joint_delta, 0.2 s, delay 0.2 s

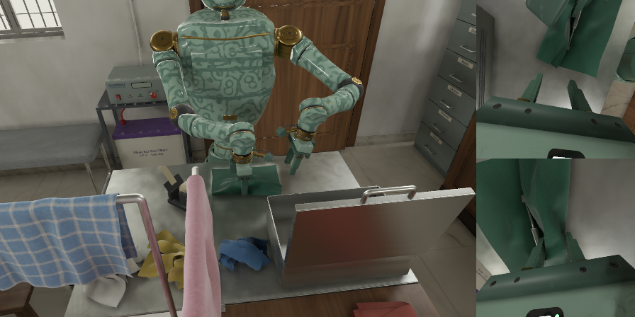R joints 61 -9 -52 60 78 -124 0, 528 43 21, 1 1 -100, 100 7 1, 38. L joints 65 45 -58 99 112 -106 -6, 507 203 89, 2 -27 -96, -100 -7 0, 50. Torso joints 293. Base. Camera 1381 25 769, -81 0 -59, 3 100 -3

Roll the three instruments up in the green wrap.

R509500508517530458531500
